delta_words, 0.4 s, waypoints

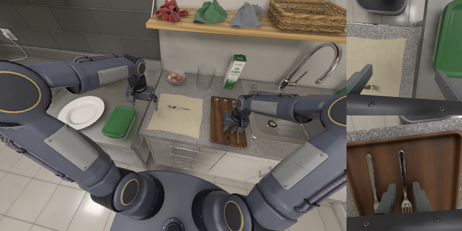R 307 611 348, 0 100 0, -98 0 21, 28. L -144 480 407, 0 100 0, -98 0 21, 110. Base. Head 11 54. Camera 636, 0 81 59, 100 0 0

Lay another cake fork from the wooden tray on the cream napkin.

R left 1 down 8 tipaway 0 L right 0 B500499501
